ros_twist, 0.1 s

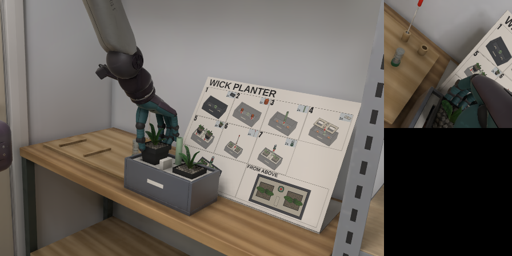R 498 -167 117, 0 0 -100, 97 -25 0, 52, tips 15 13 124, 21 80 126, 4 80 125, -12 80 122, -27 90 109. Base. Camera -313 -588 410, 90 35 -26, 38 -92 7

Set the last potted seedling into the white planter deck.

twist: {linear: {x: -0.002, y: -0.001, z: -0.029}, angular: {x: 0.00, y: 0.00, z: 0.00}}
gripper: {position: 0.038}
thumb: {thumb_x: 0.000, thumb_y: 0.000, thumb_z: 0.000}
index: {index_x: 0.000, index_y: 0.000, index_z: 0.000}
middle: {middle_x: 0.000, middle_y: 0.000, middle_z: 0.000}
ring: {ring_x: 0.000, ring_y: 0.000, ring_z: 0.000}
little: {little_x: 0.000, little_y: 0.000, little_z: 0.000}
cmd_vel: {linear: {x: 0.000, y: 0.000}, angular: {z: 0.00}}
